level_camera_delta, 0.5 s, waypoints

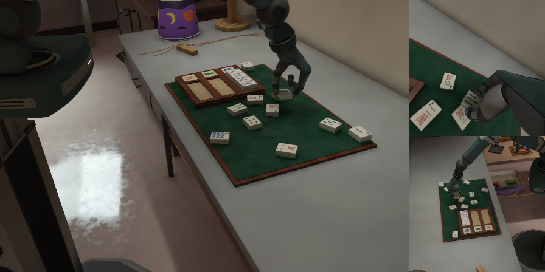R 189 470 953, -29 95 5, 95 29 8, 18, tips 15 24 124, 15 70 125, 7 44 69. Base. Camera 1412, -3 53 85, 100 6 0

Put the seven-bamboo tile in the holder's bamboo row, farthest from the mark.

R414485567471393514484t501510498i501490498m500500495 B500500500
